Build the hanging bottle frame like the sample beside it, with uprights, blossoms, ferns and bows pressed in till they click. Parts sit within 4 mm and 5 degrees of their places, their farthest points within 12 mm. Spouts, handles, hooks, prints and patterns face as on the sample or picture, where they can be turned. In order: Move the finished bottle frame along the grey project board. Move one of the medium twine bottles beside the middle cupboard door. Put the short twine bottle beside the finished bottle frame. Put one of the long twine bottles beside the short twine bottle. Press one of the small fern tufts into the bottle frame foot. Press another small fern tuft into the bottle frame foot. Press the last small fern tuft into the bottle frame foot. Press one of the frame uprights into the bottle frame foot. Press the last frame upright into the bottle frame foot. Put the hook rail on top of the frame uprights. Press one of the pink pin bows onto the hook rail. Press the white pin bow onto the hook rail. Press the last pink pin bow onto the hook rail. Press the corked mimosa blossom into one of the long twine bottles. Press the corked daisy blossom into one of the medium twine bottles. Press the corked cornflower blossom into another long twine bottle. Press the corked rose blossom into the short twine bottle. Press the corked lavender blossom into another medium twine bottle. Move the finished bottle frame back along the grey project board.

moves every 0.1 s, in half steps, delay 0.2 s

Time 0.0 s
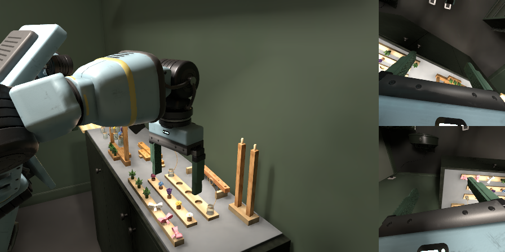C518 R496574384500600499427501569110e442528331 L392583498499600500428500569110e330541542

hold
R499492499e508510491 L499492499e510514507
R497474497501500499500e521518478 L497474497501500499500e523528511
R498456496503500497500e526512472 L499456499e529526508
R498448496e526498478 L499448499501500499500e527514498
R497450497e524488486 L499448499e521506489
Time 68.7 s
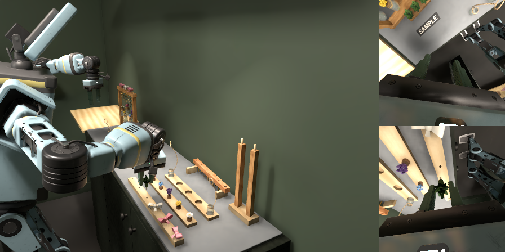C518 R463626483483594529413500450029e437574402 L373594633499600498465498406050e298549650

R484480624502500501500
R482484623
R481490624e547520608
R481498624
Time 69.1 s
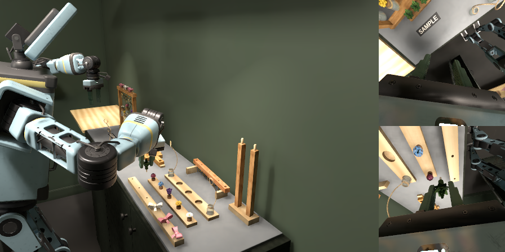C518 R460622509482594529413499450029e450583424 L373594633499600498465498406050e298549650

R483506625
R482514623
R481518620
R483518616
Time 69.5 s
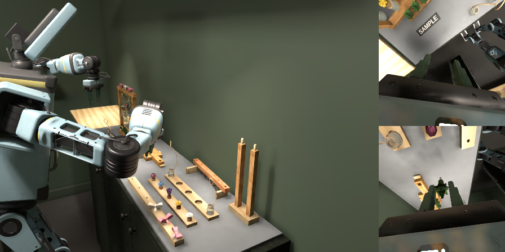C518 R456623536483594529414499450029e457587450 L373594633499600498465498406050e298549650

R485518608
R487522585
R491526558502500501500
R497528530
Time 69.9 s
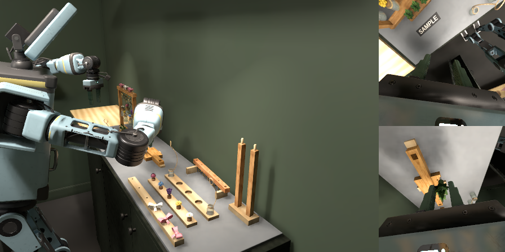C518 R453627561483594529414500450029e455589472 L373594633499600498465498406050e298549650

R499530511
R501520503
R500506500
hold
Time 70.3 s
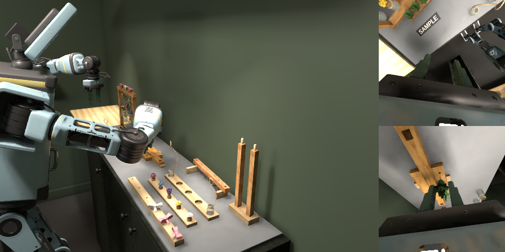C518 R452633567483594529414500450029e454591476 L373594633499600498465498407050e298549650

hold
R500506500
R500512500498502499500
R500514500
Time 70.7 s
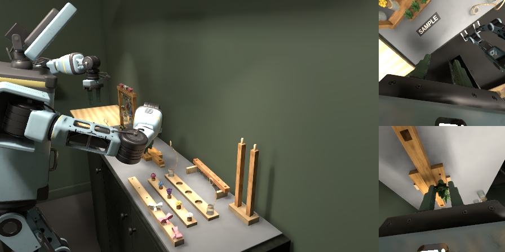C518 R452633567483594529414500450029e454592476 L373594633499600498465498406050e298549650

R502512501
R500512500
R500510500e502498496
R500506500
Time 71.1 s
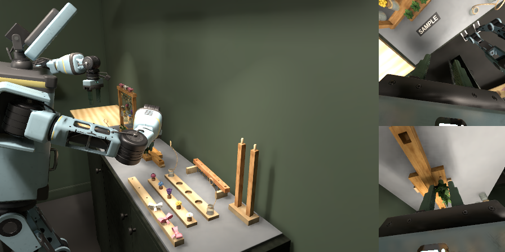C518 R453636567483594529413500451029e453593476 L373594633499600498465498406050e298549650

hold
R500500500
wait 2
R500506500
R500512500
